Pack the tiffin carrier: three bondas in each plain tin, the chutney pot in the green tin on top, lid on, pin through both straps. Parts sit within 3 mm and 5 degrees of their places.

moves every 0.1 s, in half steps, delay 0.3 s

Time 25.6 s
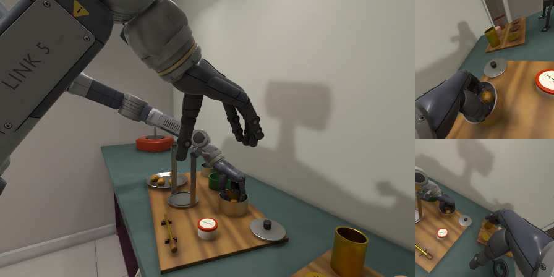C510 R505517331506597523586484548096t515488623i521606624m504606625r487607622l472604602e443534277 L524579398507598483407512535014t515472624i515433625m507455563r490458556l478459551e429507445

Lt501502500i500498500
Lt501503500i500497500
Lt501504500i500496500
Li500498500m500501502r500501502l500500502
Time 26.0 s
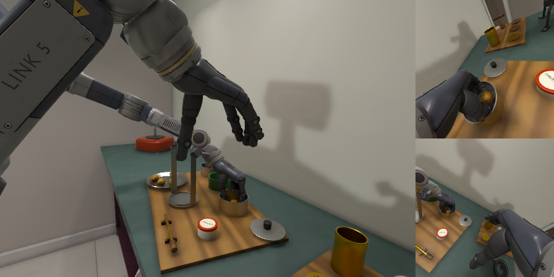C510 R505517331506597523586484548096t515488623i521606624m504606625r487607622l472604602e443534277 L524579398507598483407512535015t514474625i515432626m507455563r490458556l478459551e429507445

Li500499500m500502506r500501504l500501503
Lt500501500m500501507
Lm500500506
Lr500500502l500500502
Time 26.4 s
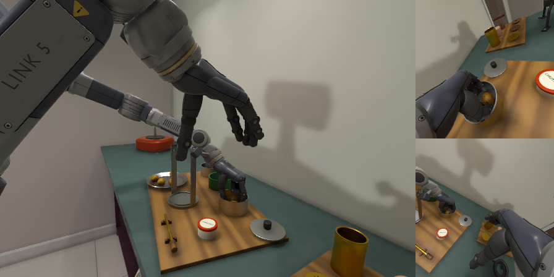C510 R505517331506597523586484548096t515488623i521606624m504606625r487607622l472604602e443534277 L524579398507598483407512535021t515478625i515428626m507455563r490458557l478459551e429507445

hold
Lr500500502
Ll501500501
Lr500501501
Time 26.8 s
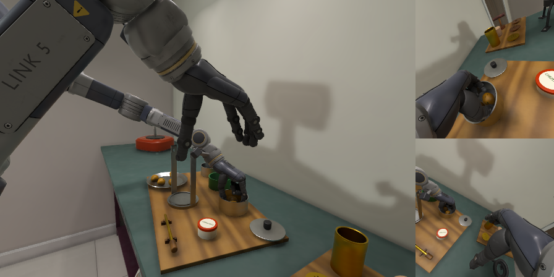C510 R505517331506597523586484548096t515488623i521606624m504606625r487607622l472604602e443534277 L524579398507598483407512535021t515478625i515428626m507456571r490459561l478460555e429507445

L497494500r500501501
L497472500t500501500l500501501e507478507
L496446501r500500501
L493428507504498496500m499500502r500500502l500500501
L482424519509496495500l501500502
L464438543516494491500r500500502
